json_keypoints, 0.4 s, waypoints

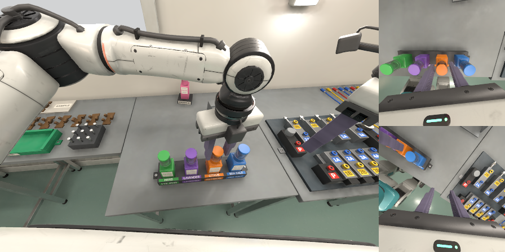R 336 -303 216, 0 0 -100, 56 -83 0, 48. L 336 -71 137, 0 0 -100, 29 -96 0, 48. Base. Camera 147 3 485, 64 3 -77, 4 -100 0
{"right": {"points": [336.3, -302.8, 336.4, 317.2, -274.7, 216.3, 355.4, -331.3, 216.5]}, "left": {"points": [335.8, -71.3, 257.4, 345.8, -103.7, 137.5, 326.1, -39.1, 137.4]}, "base": [0.0, 0.0, 0.000]}

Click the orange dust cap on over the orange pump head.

{"right": {"points": [336.3, -302.8, 336.2, 317.2, -274.8, 216.2, 355.4, -331.4, 216.3]}, "left": {"points": [335.1, -69.4, 279.7, 345.0, -101.8, 159.8, 325.3, -37.2, 159.7]}}
